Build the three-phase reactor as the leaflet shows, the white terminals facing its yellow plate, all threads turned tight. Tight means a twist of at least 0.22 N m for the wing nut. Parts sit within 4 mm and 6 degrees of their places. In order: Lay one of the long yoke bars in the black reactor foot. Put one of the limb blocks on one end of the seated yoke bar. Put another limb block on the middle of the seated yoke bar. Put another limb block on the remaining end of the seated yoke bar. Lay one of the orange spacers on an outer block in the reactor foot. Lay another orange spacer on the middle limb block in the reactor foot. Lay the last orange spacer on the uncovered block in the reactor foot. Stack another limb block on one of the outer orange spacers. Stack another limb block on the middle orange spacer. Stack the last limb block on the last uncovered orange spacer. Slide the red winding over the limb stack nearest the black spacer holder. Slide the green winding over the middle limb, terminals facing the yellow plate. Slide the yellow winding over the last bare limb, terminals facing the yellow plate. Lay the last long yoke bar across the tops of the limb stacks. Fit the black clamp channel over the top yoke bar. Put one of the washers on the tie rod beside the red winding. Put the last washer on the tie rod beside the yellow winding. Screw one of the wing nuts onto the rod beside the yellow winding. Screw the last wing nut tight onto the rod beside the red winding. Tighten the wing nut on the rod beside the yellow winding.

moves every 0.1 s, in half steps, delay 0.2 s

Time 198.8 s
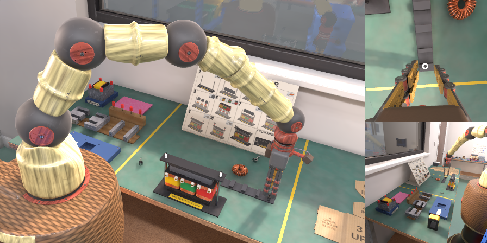C533 R588704462500600500548500588036e505572444

R499492498500590500500
R499492498502596499500
R496494498502596499500
R496492498501596502496
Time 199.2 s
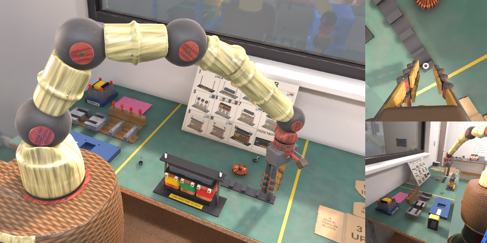C533 R588703462500600500587500550031e505571444

R498492497501594502500
R498494497500588500500
R496494498500566500500
R497494500500542500500
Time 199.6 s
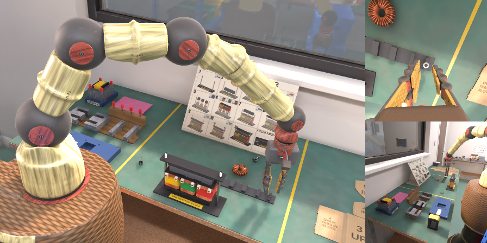C533 R588702461500600500599500484027e505571444

R497494500500520500500
hold
R499496498
Re488530497
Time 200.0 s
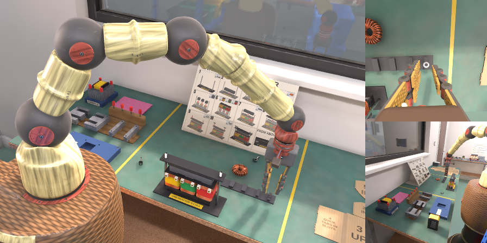C533 R588702461500600500591500458027e505570444

Re488530497
hold
hold
R497502500
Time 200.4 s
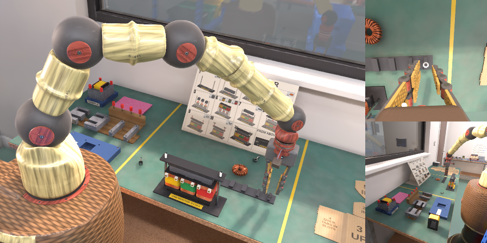C533 R588702461500600500591500458027e503572444

R497510500
R497524500
R497530500502500499497
R494528499
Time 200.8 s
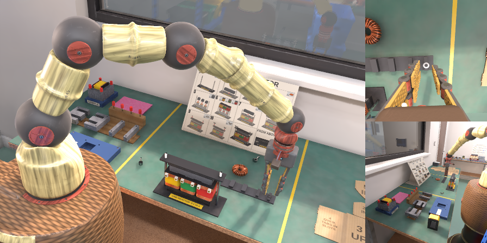C533 R588704461500600500591500458027e504573444

R497516500
R497506500
hold
hold
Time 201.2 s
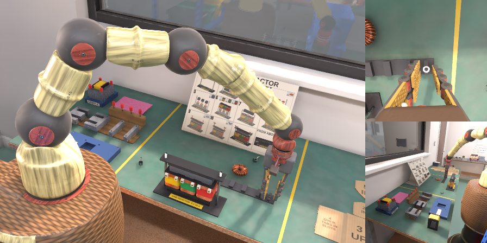C533 R588710461500600500591500458026e505577444

R497496500500500500476
hold
hold
hold
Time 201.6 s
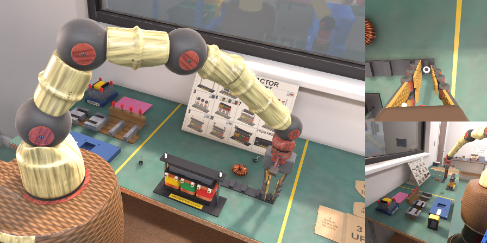C533 R588710461500600500591500458018e505577444

hold
hold
hold
hold
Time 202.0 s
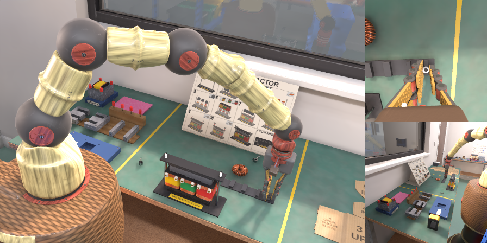C533 R588710461500600500591500458013e505577444

R498480497
R498462497
R497430500e486474498
R493408501e477462500
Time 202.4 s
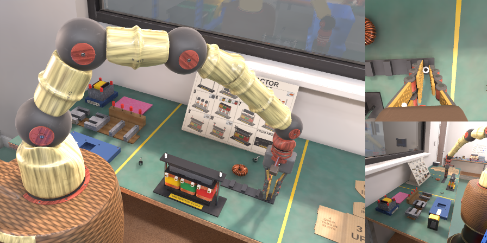C533 R588708461500600500591500458012e505576444

R474400503e463450498
R451408506
R424430507
R408446509
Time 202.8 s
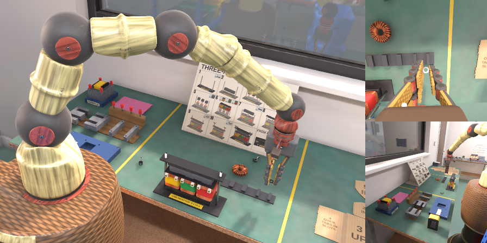C533 R585690462501600500591500458012e498567443

R396464513
R393470513
R392474511
R392474511
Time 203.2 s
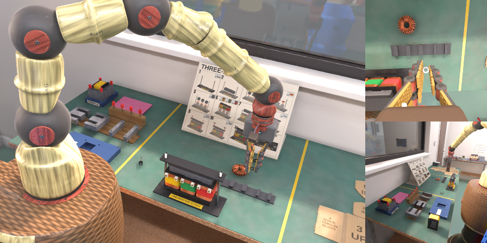C533 R566681464501600500591499458012e483553442

R390474513
R392474514
R392474511
R392474511
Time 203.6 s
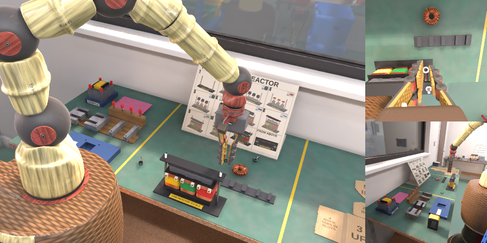C533 R544676467501600500591499458012e466544440

R390474513e422476485
R390476513e423480479
R390476513e423484477
R393478513e425486473
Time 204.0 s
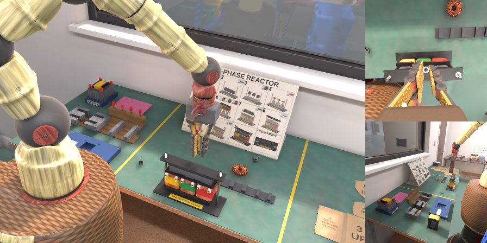C533 R522671469501600500591499458012e448537437

R405494512501500504500
R421512509
R452526504
R483528501
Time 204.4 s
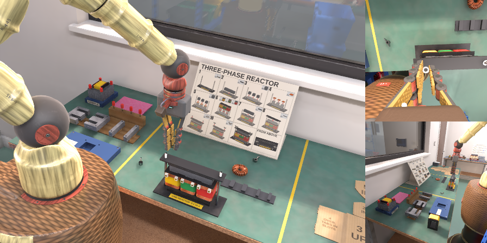C533 R501668472501600500591499458012e432534431

R500518500
R502506499
hold
hold
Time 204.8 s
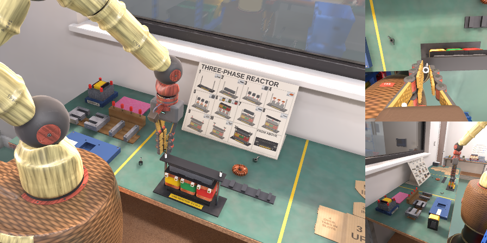C533 R497673473499600500591501458012e432535431

hold
hold
hold
hold
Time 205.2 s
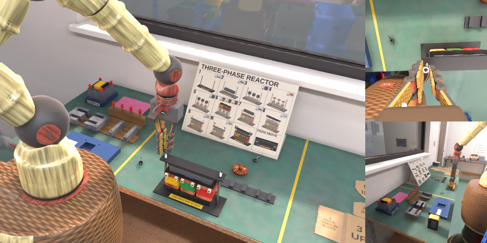C533 R497673473500600500591500458012e431535431

hold
R500498497
hold
R500498497
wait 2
R502502499
R503506500
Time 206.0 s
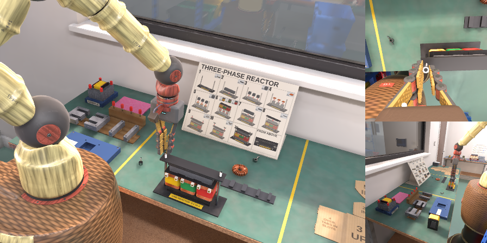C533 R498673472500600500591500458012e432535431

hold
R502500499
R500500497
R498504497
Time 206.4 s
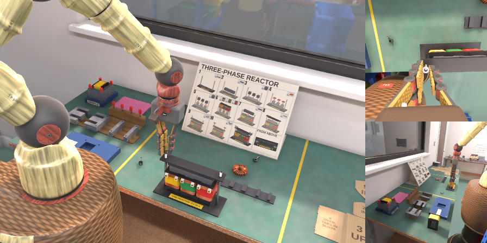C533 R498675473500600500591501458012e433535432

R499506498
R499504498
R499502498
hold
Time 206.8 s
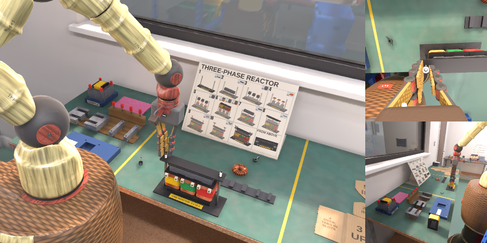C533 R498676473500600500591500458012e433535432

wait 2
R500504497
R500510497
R499512498
R499508498
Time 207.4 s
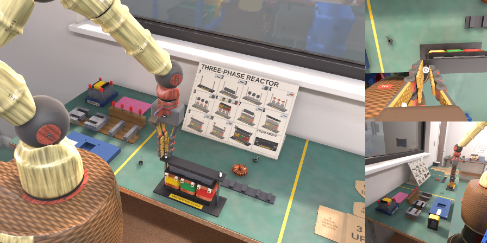C533 R498677473500600500591500458012e434536433

hold
hold
R499498498499500498514
hold
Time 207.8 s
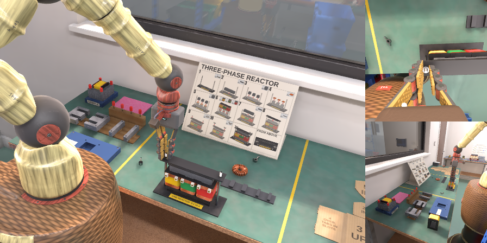C533 R498679473500600500591500458012e435536433

hold
hold
hold
R498500497
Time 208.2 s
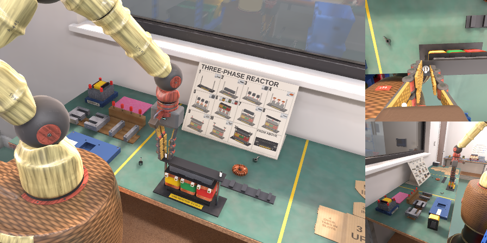C533 R498679473500600499591500458020e435536434

hold
hold
R499486498
R497468500
R492442506502492499500
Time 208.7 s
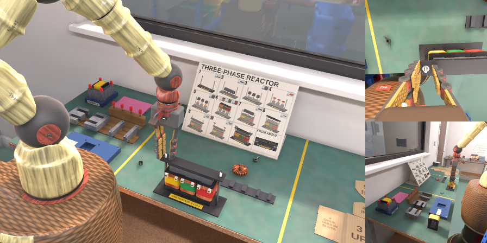C533 R498678473500600500591500458026e435536433

R481436518500482500500
R464478538500476500500
R450532560501472502500
R444564567500472503500
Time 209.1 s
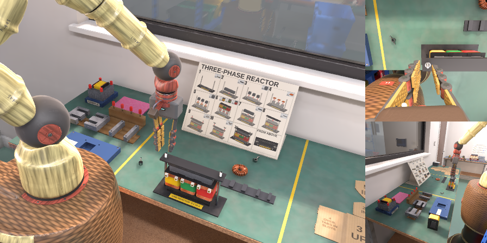C533 R496669474501600500593499464026e429533430

R444570567501472502500
R443570563501474502500
R442572559503474500503
R449574555503476500500
